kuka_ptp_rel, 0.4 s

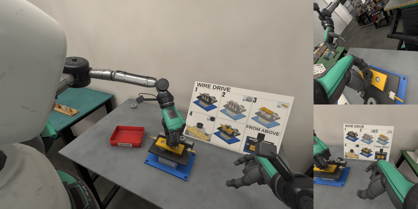R joints 89 80 -90 124 86 -37 48, 454 -159 180, -8 56 -83, 99 14 0, 43, tips 15 7 125, 15 87 126, 6 44 75, -10 41 66, -21 39 60. L joints 103 44 -107 94 132 -63 -73, 449 85 134, 0 -1 -100, 34 94 -1, 22, tips 16 -29 124, 24 -68 125, 6 -66 125, -9 -40 58, -21 -40 53. Torso joints 285. Base. Camera 119 -194 569, 58 62 -52, 73 -69 -2

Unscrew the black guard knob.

R: PTP_REL {A1 0.20, A2 0.05, A3 0.15, A4 0.04, A5 0.22, A6 -0.22, A7 -0.04}
L: PTP_REL {A1 16.96, A2 4.61, A3 -18.10, A4 17.35, A5 -21.61, A6 25.70, A7 52.63}
L: GRIP(7.1)
L: SET_thumb({thumb_x -1.1, thumb_y 1.1, thumb_z -0.1})
L: SET_ring({ring_x -1.0, ring_y -0.8, ring_z -0.4})
SET_torso({t1 -1.6})
